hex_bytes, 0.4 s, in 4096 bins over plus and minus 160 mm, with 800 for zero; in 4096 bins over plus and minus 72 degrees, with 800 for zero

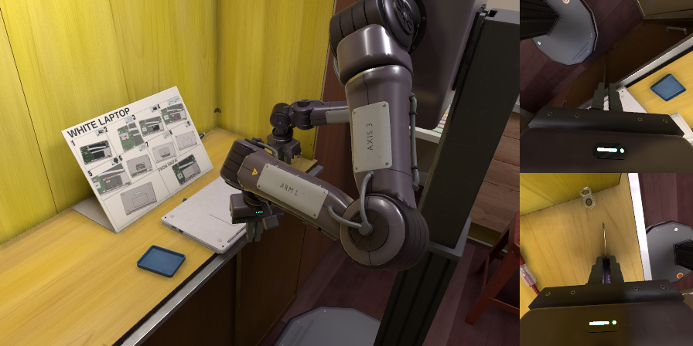R 125 727 1196, 14 98 15, 73 0 -68, 12. L 16 617 702, -4 99 17, -98 0 -20, 7. Base. Camera 1501, 3 54 84, 100 -5 0

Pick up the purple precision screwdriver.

7338366268647677FFEFA5868027A782B778A4EAC0800800800
